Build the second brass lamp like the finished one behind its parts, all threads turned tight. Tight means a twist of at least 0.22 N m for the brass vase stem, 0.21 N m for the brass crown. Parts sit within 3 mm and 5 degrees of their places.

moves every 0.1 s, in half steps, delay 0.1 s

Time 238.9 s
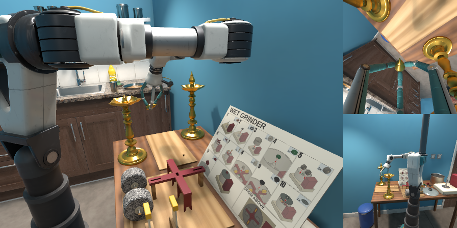C520 R468569480479591536422506438028t500479699i518511699m485510698e536498383

R463364476481468431500
R449378461480466429500
R434400442480464426500
R419426423479464428500e389384615
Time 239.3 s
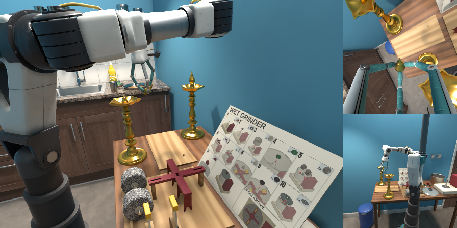C520 R465547476510596526441527424028t500479699i518511699m485510698e527480403

R407456408480464429500i486489495m509494497e363366607
R404478397482468432500e333350595
R404494395482470435500e301346580
R419504403484474444500e296366558
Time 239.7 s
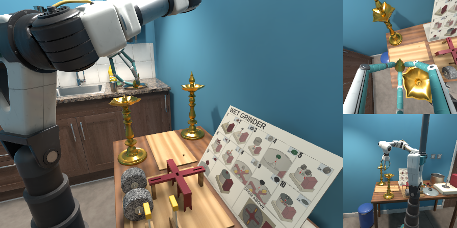C520 R453537462543588522471536411028t500479699i518511699m484510698e505458422

R439516426488482459500e331412541
R463518453493488475500e393460526
R485514474e453490514
R497506490498498497500t501511497i486488494
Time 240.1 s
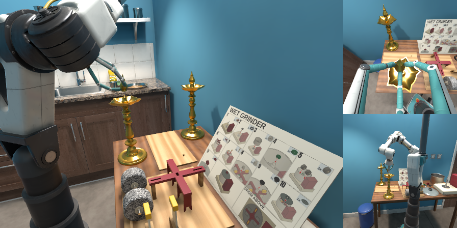C520 R443538449563574523493535407028t500479699i518511699m484510699e474440431

hold
hold
hold
hold
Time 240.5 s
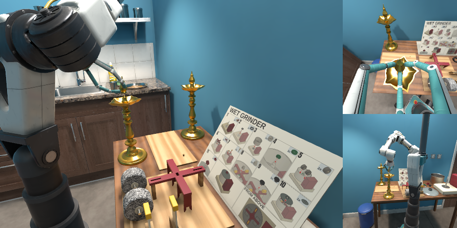C520 R443540448564573523494534406028t500479699i518511699m484510699e472440432

hold
Rt501512496m509495497
hold
hold
hold
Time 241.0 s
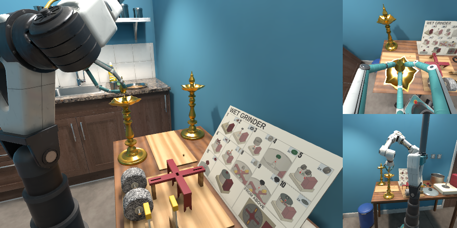C520 R443540448564573522494534406028t500479698i518511699m484510699e472440432

hold
R494500499
R494506499
R494510499500500497500
R496510498t501511497i487487495m508496498
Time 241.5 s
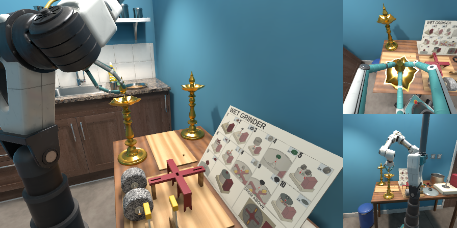C520 R443540448564573522494534406028t500479698i518511699m484510699e472440432

R496510498
R498508497
R498508497502500499500
R498506497
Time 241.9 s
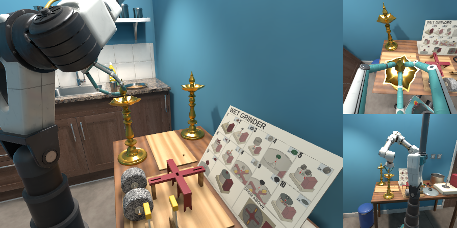C520 R443542448565573523494534406028t500479698i518511699m484510699e470441434

R496504498
R496504498
R497502500
R497502500
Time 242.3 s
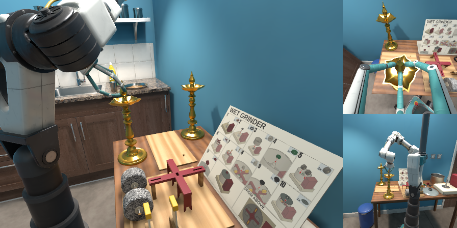C520 R443544448565572523494535406028t500480698i518511699m484511699e470442434

hold
hold
R497498500
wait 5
Rt501507498i491492496m505497498
Rt500502500i498498500m501499500
Rt500499500i501500500m499500500
Rt500499500i501500500m499501500
Rt500498500i501500500m498501500
Rt500498500i502501500m498501500
Rt500494500i505502500m493503500
Ri505503500
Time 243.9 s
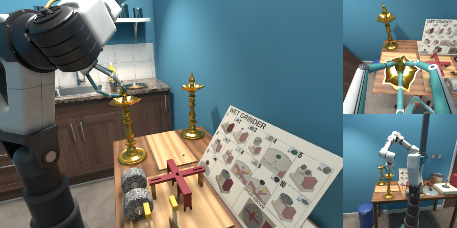C520 R443544448565572523494535406034t500476699i521512700m482512699e469442435

Rt500497501i503502500m495502501
Rt500499501
R499498498498500501500m498500500
R500496500496500508500
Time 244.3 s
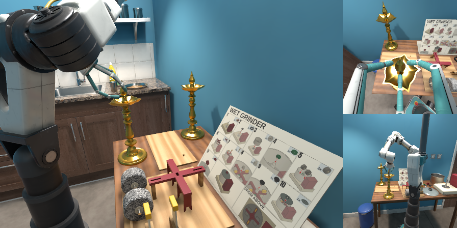C520 R443544448565572523494535406046t500471700i526515700m475515700e469442435

R503494500494500518500
R508492501491500530500
R511492501488500537500i499499500m501500500
R514492502487500541500
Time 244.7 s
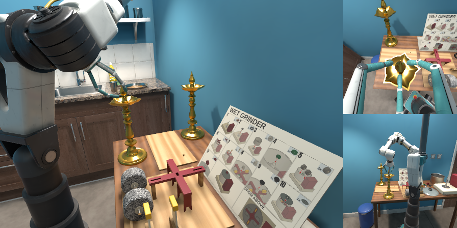C520 R443544448557580520491530405046t500471700i526515700m474515699e478443432

R511492504487500541500
R508494504487500541500
R508496504485500540500t500501500i499499500
R507496502485500540500t500506499i493496499m506496499
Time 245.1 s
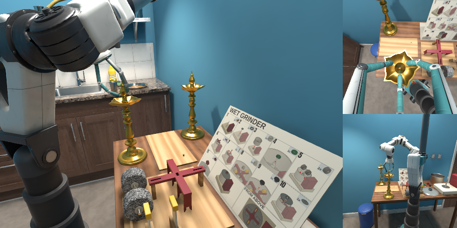C520 R444543448536593513485519403045t500471700i525514700m475515699e498448422

R508498504487500541500t500501500i499500500m500499500
R508498504487500541500i501501500m500500501
R507500502487500538500t500498500
R506500501489500531500
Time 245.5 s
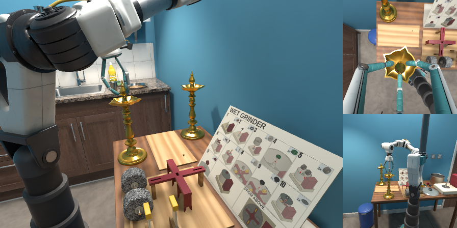C520 R445544448513599505482507402041t500473700i523513699m476513700e514457411

R503498500492500522500
hold
R497498500
hold
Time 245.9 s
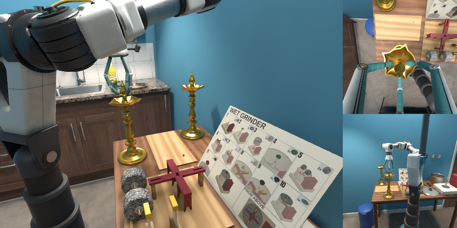C520 R445544448500600500481500402042t500473699i523514699m477514700e521464405

R496500501500500500500
hold
hold
hold
hold
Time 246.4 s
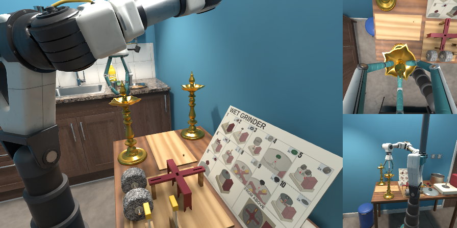C520 R445544448500600500481500402042t500473699i523514699m477514700e521464405

R498498497
R496498498
R495498497
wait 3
R499498498500492500500
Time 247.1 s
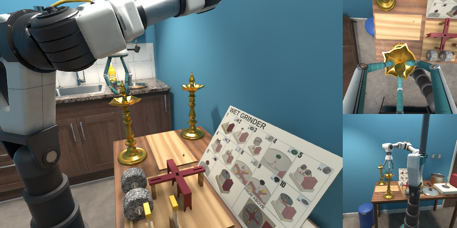C520 R444544448500600500481500402042t500473699i523514699m477514700e521464405

R499498498500480500500
R499498498500444500500e509510493
R498496497500410500500
R496496498500384500500
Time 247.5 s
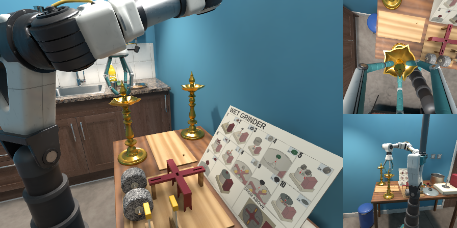C520 R445544448500600500499500400042t500473699i523514699m477514700e521465405

R496498498500374500500e510526500
R497500500500370500500
R497498500501370502500e509522495
R497498500500370500500
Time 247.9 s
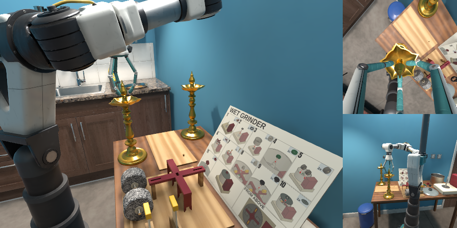C520 R445544448500600500566500424042t500473699i523514699m477514700e522468406

R497496500500370500500
R498498497500368500500e507524499
R496498498500368500500
R498498497500370500500
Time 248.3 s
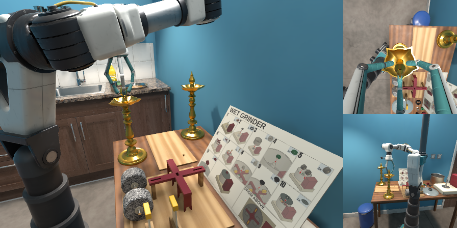C520 R445544448500600500600500490042t500473699i523514699m477514700e523472407

R496498498500370500500e504518499
R497498500500370500500
R497498500500370500500
R497498500500370500500
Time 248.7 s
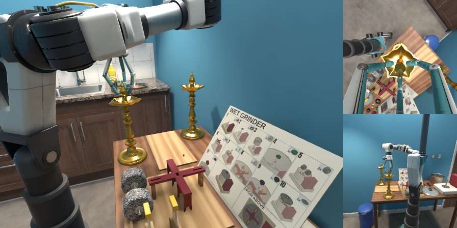C520 R445544448500600500579500561042t500473699i523514699m477514700e523475408

R497498500500370500500e506518498
R497498500500370500500
R496498498500368500500
R496498498500368500500
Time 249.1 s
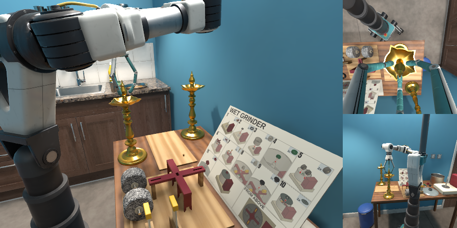C520 R445544448500600500516500599042t500473699i523514699m477514700e523478409

R496500498500372500500t500502500i498499500m503498499e506520498
R497498500500388500500t500504500i496498500m505497499
R496498498499410498500t500504500i496498500
R496498498499444498500t500504500i496498500m504498500
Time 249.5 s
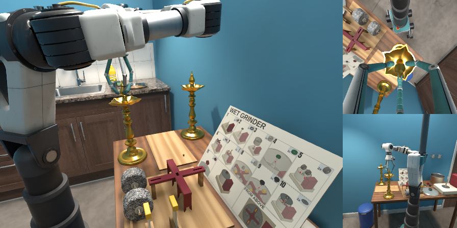C520 R445544448500600500448500585035t500476699i521512699m480511699e523481409

Rt500504500i496498500m504498500
Rt500504500i496498500m499500500
R498498497500498500500t500499500i500499500m501500500
Rt500504499i494496498m508496498
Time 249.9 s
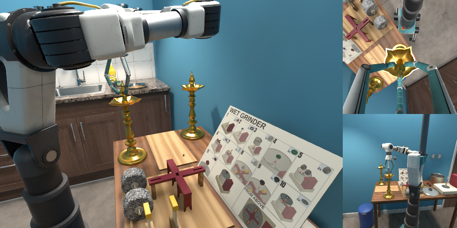C520 R445544448500600499434501575030t500479699i518511700m481511700e523482410

Rt500508497i489493496m514493496
Rm512493496
R496498498500514500500t500507498
R496498498500540500500
R496498498502574499500e503486490
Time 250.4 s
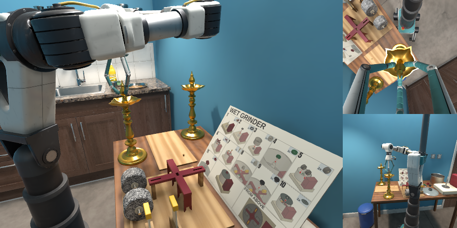C520 R445544448500600500436500577027t500480699i517510699m483510699e523482410

R496498498502604499500
R496498498502624499500
R499498498500632500500
R499498498500634500500t500507498i488495496m511492496e503482488
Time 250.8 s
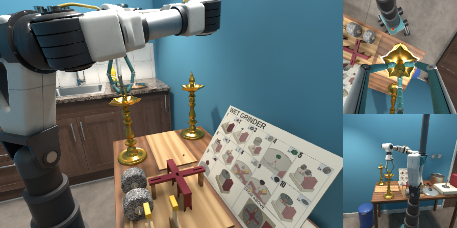C520 R445544448501600500490500599027t500480699i517510699m483510699e523480409

R498498497500636500500
R498498497500636500500m510493496
R498498497500636500500
R498498497499636498500e501484492
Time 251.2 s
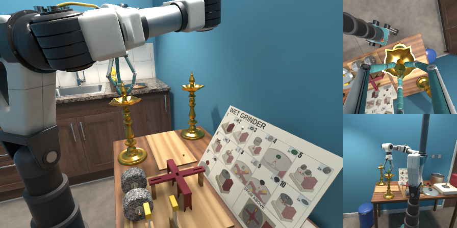C520 R445544448500600500563500578027t500480698i517510699m483510699e523477408

R496498498499636498500t500508498i486493496m512491496
R496498498500636497500t500510497i484493494m513490495
R498498497502636499500i483493494m514490495e502478486
R498498497502636499500
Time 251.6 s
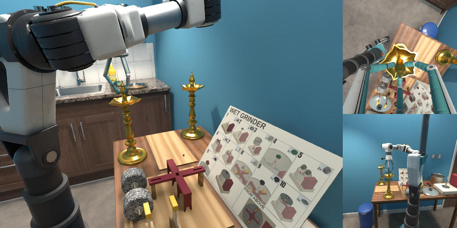C520 R445544448500600499599500511027t500481698i517510699m483510699e523474408

R498498497500636500500
R498498497500636500500
R496498498500636500500e501482489
R496498498499636498500
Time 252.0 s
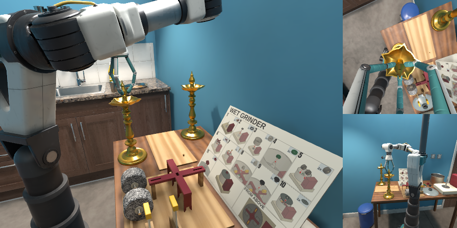C520 R445544448500600499578500437026t500480698i517510699m483510699e522470407

R496498498499634498500t500509498i485494496m512492496
R496498498499634498500t500511497i484493495m514491495e499476488
R496498498502636499500
R496498498502636499500
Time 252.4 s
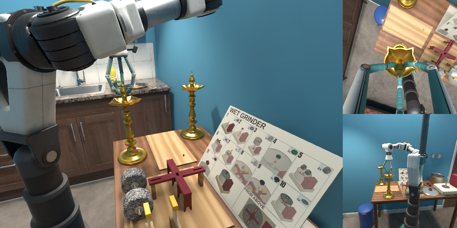C520 R445544448500600499511499401026t500480699i517509699m483509699e522467406

R496498498502636499500t500507499i489496497m510494497
R496498498499636498500e497476490
R496498498499636498500
R496498498499636498500t500507498
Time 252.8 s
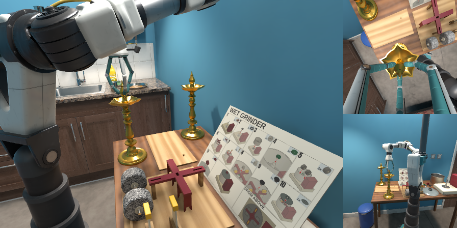C520 R445544448500600500438500422027t500480699i517510699m483510699e521462404

R497498500500636500500e496474485
R497498500500636500500
R496498498502636499500
R496498498502612499500
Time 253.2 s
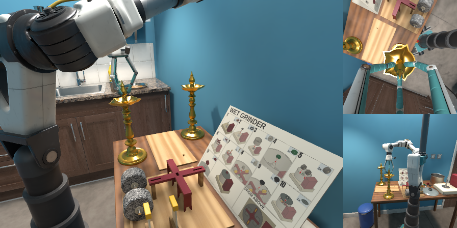C520 R445544448500600500401500489027t500480699i517510699m483510699e519457403

R496498498500570500500
hold
hold
hold
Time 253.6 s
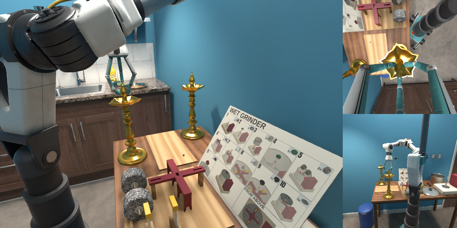C520 R445544448500600500404500529027t500480699i517510699m482510699e518454402

hold
R499498498500492500500t500504499i495498498m506497498
R499498498500478500500t500501500i500500501m501500500
R497498500500440500500t500499500i501500500m499500500e509512495
R497498500502402499500t500498500i501500500m499501500
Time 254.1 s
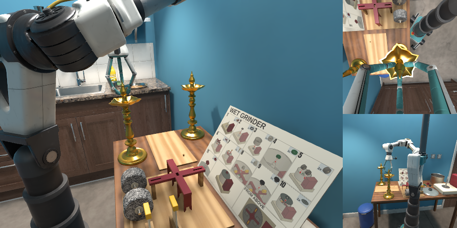C520 R445544448500600500403500525028t500480699i517511699m482510700e519455402

R497498500502372499500t500497500i502501500m499501500
R497498500502360499500t500497500i502501500m498502500
R499498498500358500500t500496500i505502500m496503500e516534500
R497498500500356500500i504502500
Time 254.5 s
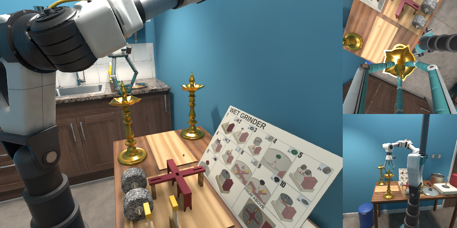C520 R445544448500600500407500463034t500476699i519512700m480511700e520459403

R497498500500356500500
R496500498500356500500e512532503
R497498500500356500500
R497498500500356500500e512524499
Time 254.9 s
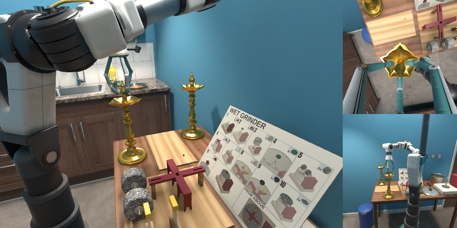C520 R445544448500600500465500406041t500473699i523514700m476513700e521464405

R497498500501356502500
R496498498501358502500
R496498498500358500500e510524500
R498498497502356499500
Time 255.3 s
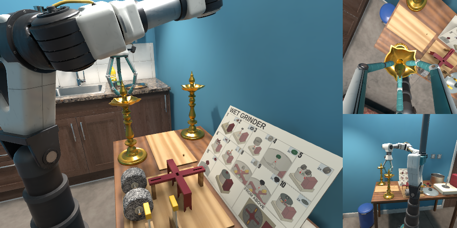C520 R445544448499600500546500411041t500473699i523514700m476513700e522468406

R497498500502356499500
R497498500500356500500e508528501
R497498500500356500500
R497498500500356500500e507524499
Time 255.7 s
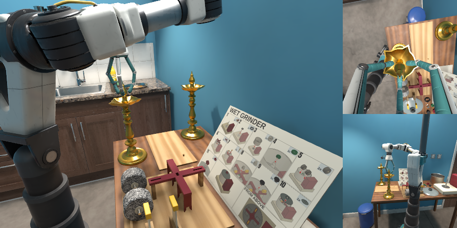C520 R445544448500600500597500474041t500473699i523514700m476513700e523472407

R496498498500356500500
R496498498500356500500e504518499
R496498498500356500500
R497498500500356500500
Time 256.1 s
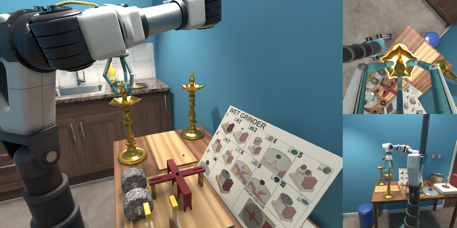C520 R445544448500600500584500554041t500473699i523514700m476513700e523476408

R496498498500356500500e507524499
R498500497500356500500
R498498497500356500500e503514498
R496500498500360500500t500502501i497498500m503498500
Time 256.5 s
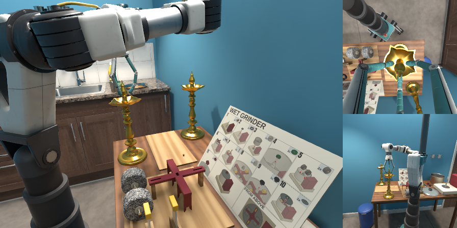C520 R445544448500600500517500599041t500473699i523514700m476513700e523479409

R497498500500380500500t500504501i495497500m505497500
R497498500500410500500t500505500i495497500
R497498500500470500500t500506500i495497500m505497500
R497498500500528500500t500506500i499499500m505497500
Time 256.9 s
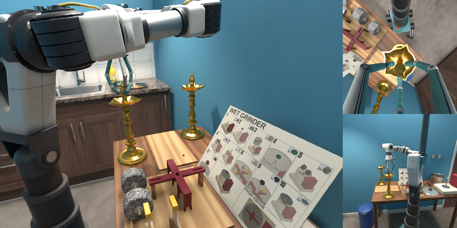C520 R445545448500600500448500585032t500477700i519511700m481511700e523481409

R496498498500582500500t500502499i498498499m502499499e504486489
R496498498500612500500t500506497i491495497m507496497
R496498498500630500500t500510496i485493495m512492495
R497498500500634500500t500509497i487495496m510492496
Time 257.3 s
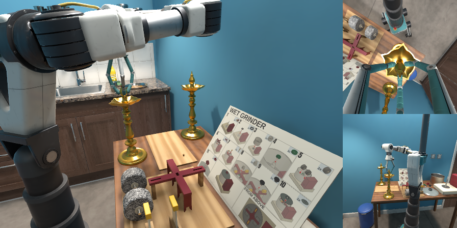C520 R445545448500600500476500597028t500480699i518510700m483511699e523480409

R497498500500636500500t500508498e503482488
R497498500499636498500
R497496500499638498500
R497498500500638500500
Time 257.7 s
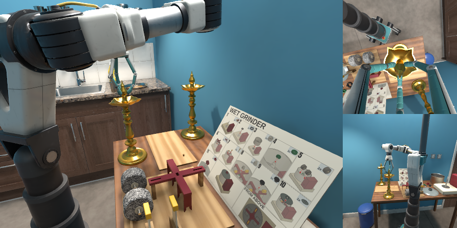C520 R445545448500600500551500586027t500480699i517510699m483510699e523477408

R497498500500638500500e504484486
R499498498500638500500
R497496500499638498500
R496498498499638498500e503478488
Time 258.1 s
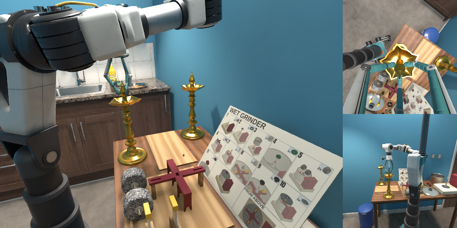C520 R445545448499600500597501524027t500480699i517510699m483509699e523474407

R496498498500636500500
R496498498502636499500
R499496498500636500500
R499498498499638498500e501482489
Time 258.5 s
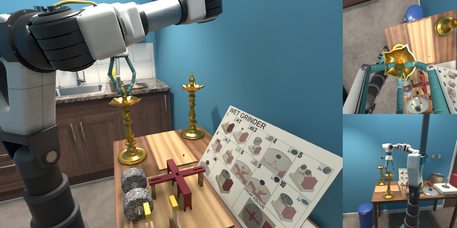C520 R445545448499600500585501447027t500481699i517510699m483510699e523471406

R497498500499638498500
R496498498499638498500e499474488
R496498498500636500500
R497498500500636500500
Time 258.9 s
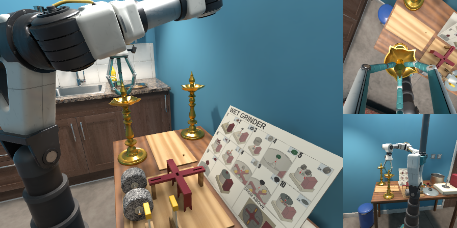C520 R445545448500600500522500402027t500481699i517510699m483510699e522467405

R497496500500636500500e497474487
R496498498499638498500
R496498498499638498500
R496498498500638500500
